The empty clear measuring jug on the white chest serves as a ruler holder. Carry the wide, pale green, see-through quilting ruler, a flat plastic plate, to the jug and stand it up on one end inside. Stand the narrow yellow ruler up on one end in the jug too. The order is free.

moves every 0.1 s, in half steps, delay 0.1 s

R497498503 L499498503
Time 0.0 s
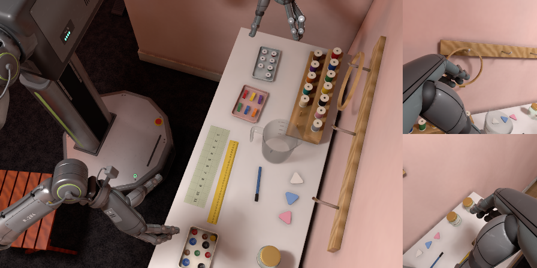C567 R464746309564565540528528408114t518487647i525624648m505625649r485625645l467623622e345735287 L542746437494566425410528532114t518513647i525376648m505376649r485375645l467377622e477779529

R499506507497496499500
R501518513492488501500
R504538518485480500500 L497498503
R506554524478472501500
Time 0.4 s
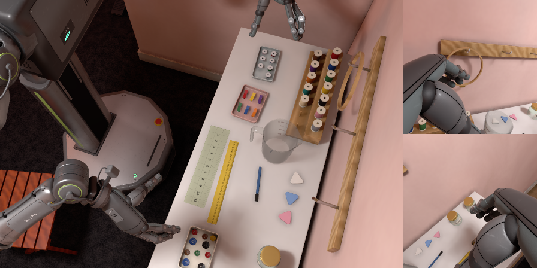C567 R464748310563566541532526409114t518487647i525624648m505625649r485625645l467623622e346736288 L542746437494566425410528532114t518513647i525376648m505376649r485375645l467377622e477779529

R506568530474466500500
R506574534472462501500
R507576536472460501500
R507578536471460499500
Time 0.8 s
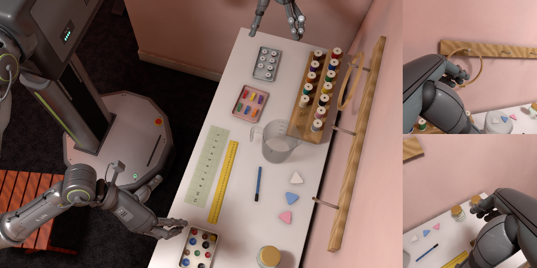C567 R465760315554573542550513414114t518487647i525624648m505625649r485625645l467623622e346750293 L541746437493566425410528532114t518513647i525376648m505376649r485375645l467377622e477779529

R507578536471462499500
R506578539471462499500
R506578539470462500500
R504580540470462500500
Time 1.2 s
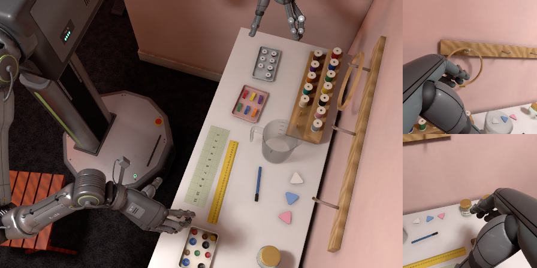C567 R466773320544580541568500427114t518487647i525624648m505625649r485625645l467623622e347766303 L541746437493566425410528532114t518513647i525376648m505376649r485375645l467377622e477779529

R504580540470462500500
R504580540470462500500
R502580540470462500500
R503580542469462498500
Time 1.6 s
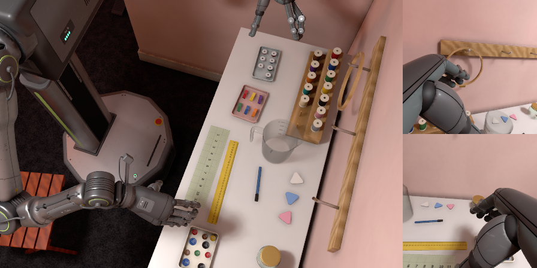C567 R467788326535587535583488445114t518487647i525624648m505625649r485625645l467623622e348779315 L541746438494566425410528532114t518513647i525376648m505376649r485375645l467377622e477779529

R503580542471462498500
R502580545469462498500
R501582543469462498500
R502582545469462498500
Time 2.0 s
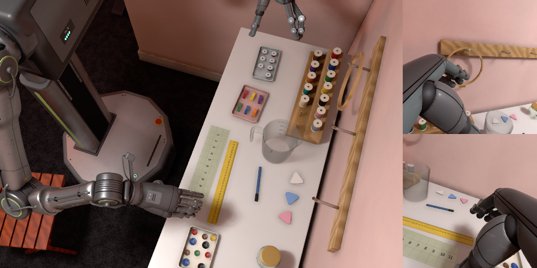C567 R468802333529592526593480468114t518487647i525624648m505625649r485625645l467623622e349790328 L542746438494566425410528532114t518513647i525376648m505376649r485375645l467377622e477779529

R501582543469462498500
R501582543469462498500
R500580541470462500500
R500578541471464499500
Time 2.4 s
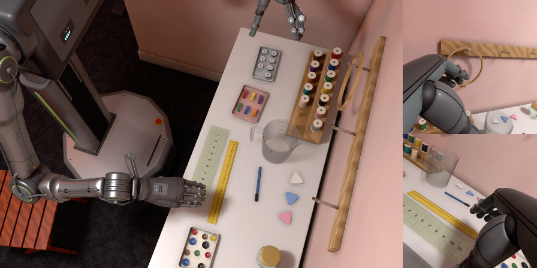C567 R468817340525596515597476494114t518487647i525624648m505625649r485625645l467623622e350799342 L542746438493566425410528532114t518513647i525376648m505376649r485375645l467377622e477779529

R500566535476470500500
R499552529480476498500
R500532520487484499500
R498516512
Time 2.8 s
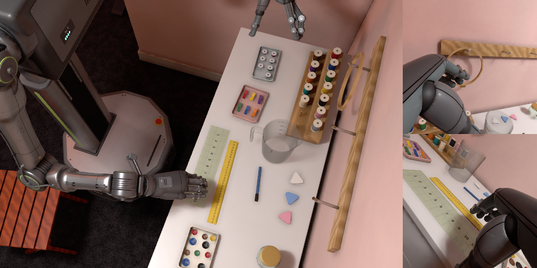C567 R468828345524597505596476514114t518487647i525624648m505625649r485625645l467623622e352803353 L542746438493566425410528532114t518513647i525376648m505376649r485375645l467377622e477779529

hold
R498500501
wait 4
R498496501
hold
hold
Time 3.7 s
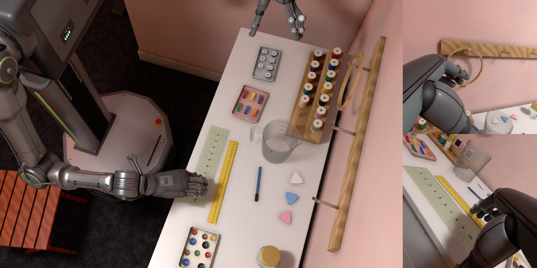C567 R468829346523597504596476517114t518487647i525624648m505625649r485625645l467623622e352804355 L542746438493566425410528532114t518513647i525376648m505376649r485375645l467377622e477779529

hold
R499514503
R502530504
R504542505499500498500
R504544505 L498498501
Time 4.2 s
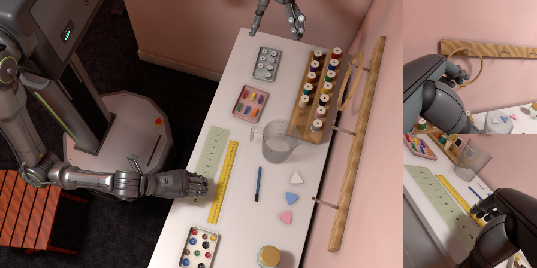C567 R469831346523597504596476517114t518487647i525624648m505625649r485625645l467623622e352805356 L542746438493566425410528532114t518513647i525376648m505376649r485375645l467377622e477779529

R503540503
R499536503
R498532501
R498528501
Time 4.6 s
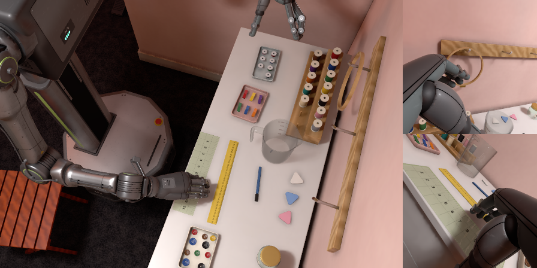C567 R470839346524597504596476517114t518487647i525624648m505625649r485625645l467623622e352806359 L542746438493566425410528532114t518513647i525376648m505376649r485375645l467377622e477779529

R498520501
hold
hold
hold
